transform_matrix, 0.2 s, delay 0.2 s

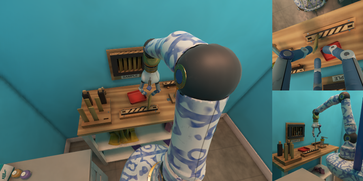R 453 -16 197, -3 -2 -100, 75 66 -4, 29, tips 0 -22 147, 19 11 146, -19 11 146. Base. Camera 18 137 708, 66 -12 -74, -18 -98 0
matrix: -0.661 0.749 -0.029 0.453 0.750 0.661 -0.021 -0.016 0.004 -0.036 -0.999 0.197; gripper: 0.029; thumb: 0.000 -0.022 0.147; index: 0.019 0.011 0.146; middle: -0.019 0.011 0.146
base: 0.000 0.000 0.000

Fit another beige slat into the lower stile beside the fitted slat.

matrix: -0.534 0.845 -0.020 0.461 0.845 0.534 -0.011 0.043 0.002 -0.023 -1.000 0.209; thumb: 0.000 -0.022 0.146; index: 0.020 0.011 0.146; middle: -0.020 0.011 0.146
